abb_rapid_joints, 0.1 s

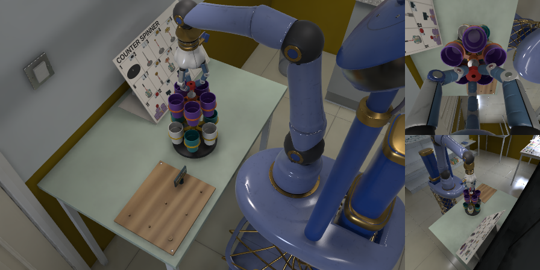R joints 6 6 1 99 0 75 -153, 454 -32 300, 1 0 -100, -85 52 0, 23, tips 0 -16 146, 17 10 146, -20 11 146. Torso joints 528. Base. Camera -34 688 1156, 32 -52 -79, -86 -50 -2
MoveAbsJ [5.7,6.1,1.1,98.9,0.0,74.7,-153.1], vmax, fine, tool0;
g_MoveTo 23.4;
Set_thumb [0.0,-16.5,146.1];
Set_index [17.3,10.2,145.9];
Set_middle [-19.5,11.2,146.1];
Set_torso [528.5];
Set_base [0.0,0.0,0.0];

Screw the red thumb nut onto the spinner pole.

MoveAbsJ [5.7,6.2,1.1,100.0,0.0,73.4,-153.1], vmax, fine, tool0;
g_MoveTo 8.8;
Set_thumb [0.0,-5.5,141.0];
Set_index [1.5,2.7,137.9];
Set_middle [-3.3,1.6,137.4];
Set_base [0.0,-0.1,0.0];
